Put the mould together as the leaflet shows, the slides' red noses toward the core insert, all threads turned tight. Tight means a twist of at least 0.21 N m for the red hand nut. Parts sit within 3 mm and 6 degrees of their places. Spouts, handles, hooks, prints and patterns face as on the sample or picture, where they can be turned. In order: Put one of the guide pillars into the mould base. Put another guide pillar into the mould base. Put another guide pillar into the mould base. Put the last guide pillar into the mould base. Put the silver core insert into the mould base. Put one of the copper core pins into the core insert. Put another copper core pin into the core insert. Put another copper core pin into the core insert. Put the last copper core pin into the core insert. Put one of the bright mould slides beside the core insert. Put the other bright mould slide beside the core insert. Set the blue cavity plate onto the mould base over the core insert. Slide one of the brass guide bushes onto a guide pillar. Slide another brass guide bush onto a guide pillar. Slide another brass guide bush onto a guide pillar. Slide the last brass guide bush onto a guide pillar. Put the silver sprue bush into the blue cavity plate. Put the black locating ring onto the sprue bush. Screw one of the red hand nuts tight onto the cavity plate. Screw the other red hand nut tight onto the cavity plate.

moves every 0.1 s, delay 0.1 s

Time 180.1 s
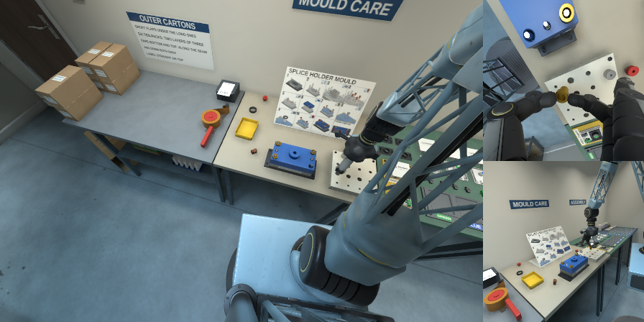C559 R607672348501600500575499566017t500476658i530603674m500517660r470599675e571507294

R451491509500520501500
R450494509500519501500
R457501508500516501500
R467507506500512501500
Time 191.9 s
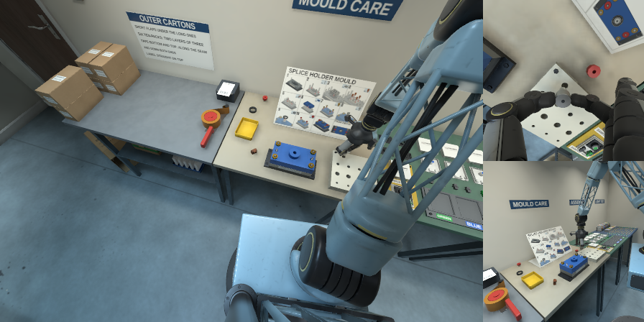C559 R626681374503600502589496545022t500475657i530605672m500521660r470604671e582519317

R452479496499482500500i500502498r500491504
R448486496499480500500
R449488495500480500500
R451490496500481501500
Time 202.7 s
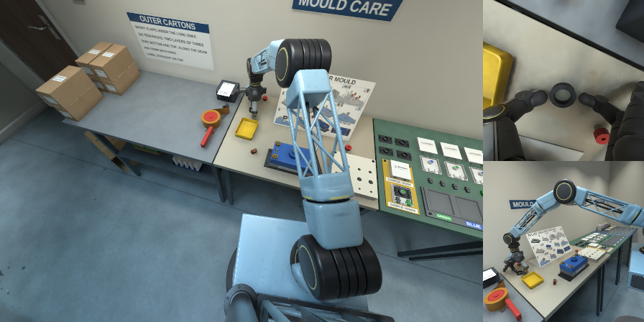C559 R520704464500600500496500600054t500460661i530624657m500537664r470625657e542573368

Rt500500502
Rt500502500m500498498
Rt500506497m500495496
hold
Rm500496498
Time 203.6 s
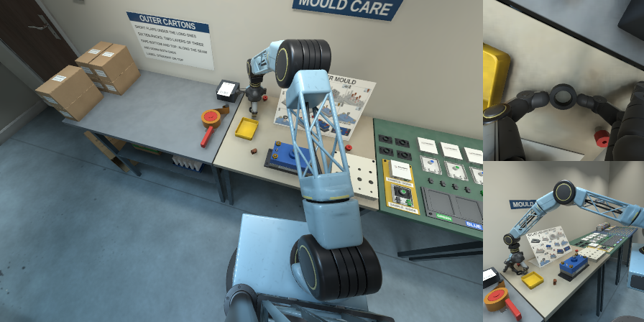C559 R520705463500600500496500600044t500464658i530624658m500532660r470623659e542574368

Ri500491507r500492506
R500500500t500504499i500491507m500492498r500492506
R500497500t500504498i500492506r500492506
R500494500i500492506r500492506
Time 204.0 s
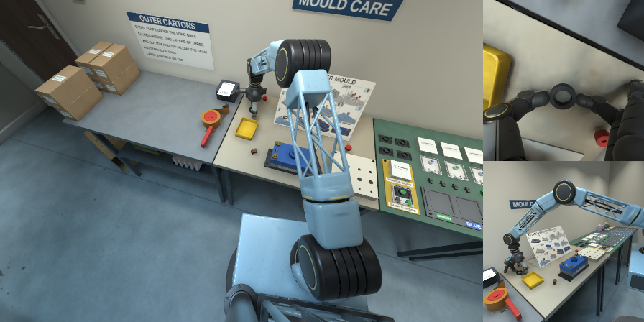C559 R520704463500600500496500600043t500464659i530616664m500531660r470616664e542573368

R501491499t500505497i500492506r500492505
R501488499i500492505r500492505
R501484499i500493504r500492505
R501473497r500492505e506483492
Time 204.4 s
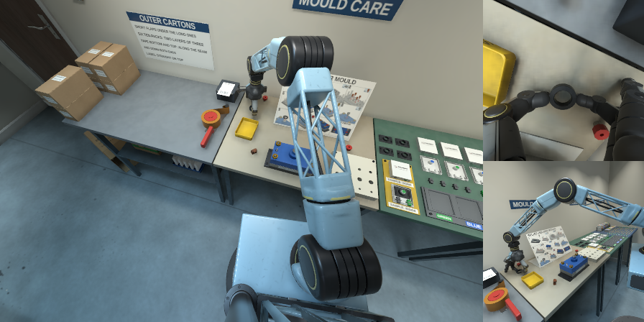C559 R521700463500600500496500600043t500465658i530606671m500531660r470606670e542570366

R504463491i500495503r500492505
R510459480i500495503r500494503
R514464469
R518472460
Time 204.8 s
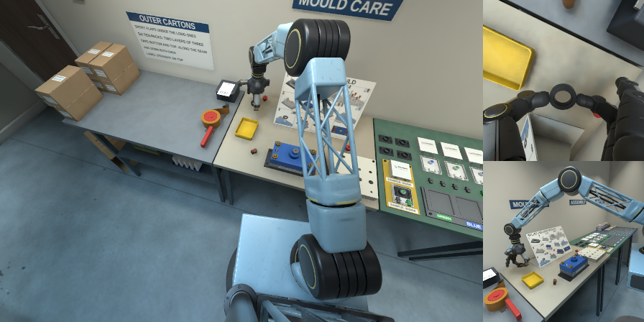C559 R525683453500600501496499600043t500465658i530600674m500531660r470598675e546556359

R521480455r500497501
R522487452
R522490452
R523492452
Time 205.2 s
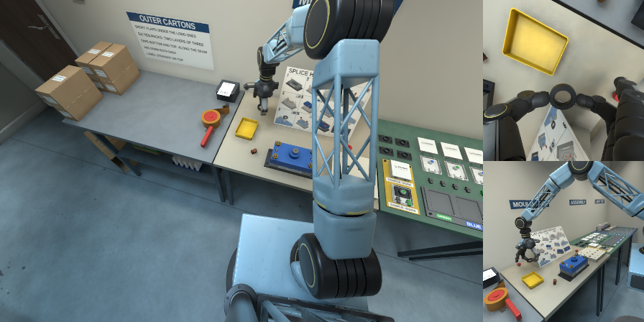C559 R533679436500600501496499600043t500465658i530600675m500531660r470595676e551539346

R523491452
R523492451
R523492452
R522492452
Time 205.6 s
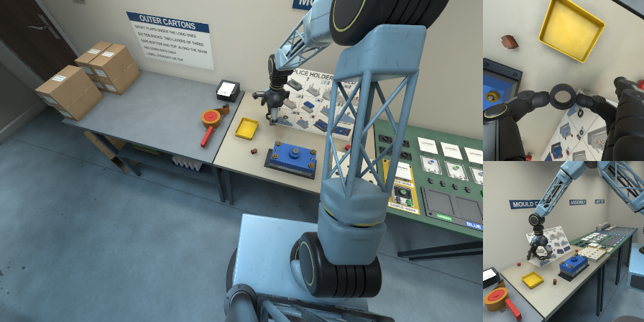C559 R544675414500600501496499600043t500465658i530600675m500531660r470595676e556527332

R522491452
R522491451
R523492452
R522492452
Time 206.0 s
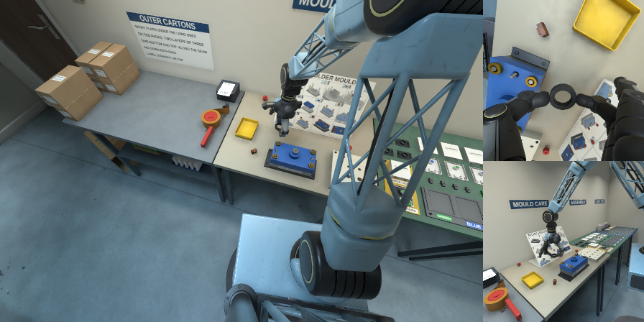C559 R552672396500600501496499600043t500465658i530600675m500531660r470595676e560517318

R522492452
R522494452499499499500
R522497453
R519504461
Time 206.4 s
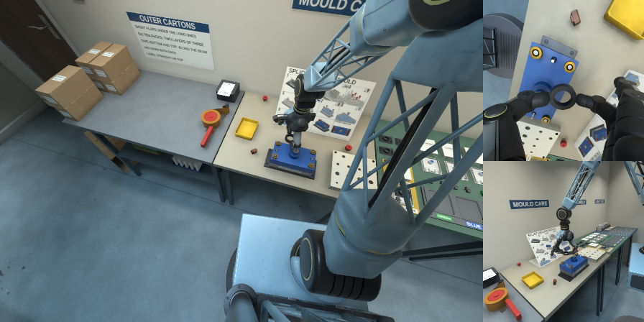C559 R561670376500600501495499600043t500465658i530600675m500531660r470595676e563510304

R514509471
R507508486
R502503495
R500500500
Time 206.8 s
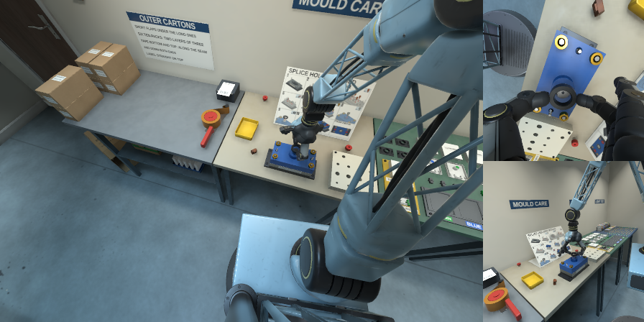C559 R565672368500600500495500600043t500465658i530600675m500531660r470595676e564509301

hold
hold
hold
R500502500
R500505500501500500500
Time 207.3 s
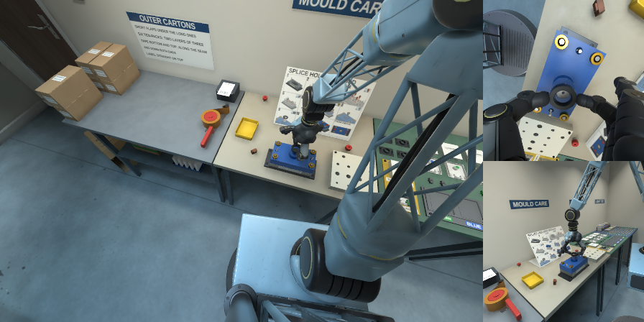C559 R565672368500600500495500600043t500465658i530600675m500531660r470595676e564509302

R500507500
R500508500
R500508500
R500508500
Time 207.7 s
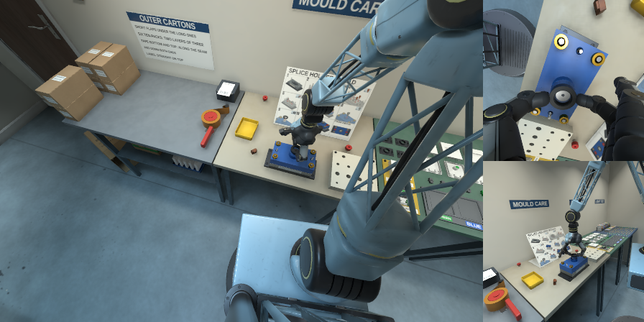C559 R565676368500600501495499600043t500465658i530600675m500531660r470595676e564510304

R500508499
R500507499
R500504500
hold
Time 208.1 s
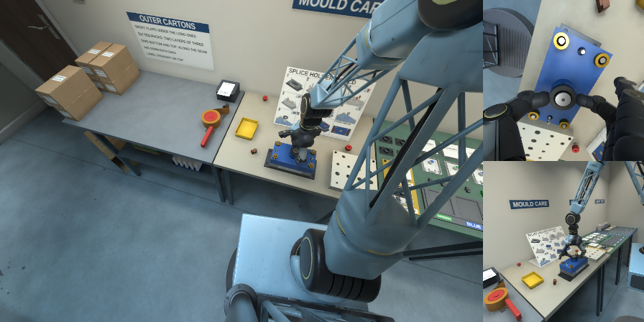C559 R565679368500600501495499600043t500465658i530600675m500531660r470595676e564511307

R500500500
hold
Rt500504499m500493498
Rt500500504i500498501m500497503r500504498
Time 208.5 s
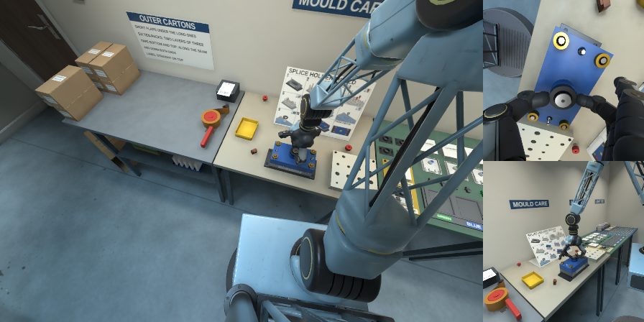C559 R565679368500600501495499600043t500465658i530600675m500531660r470595676e564511307

Rt500482517i500496502m500520517r500514492
Rt500461521i500493503m500545520r500523486
Rt500449513i500493502m500555512r500520487
Rt500459503r500514490
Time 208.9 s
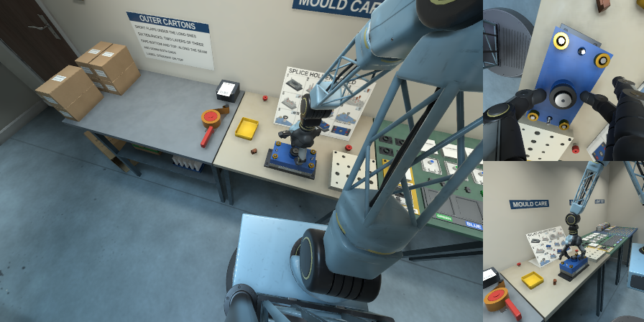C559 R565678368500600501495499600113t500434679i530593678m500571681r470615665e564511307

Rr500510493
Rt500488497i500499500m500507498
hold
R500499500t500500499i500497500m500499500
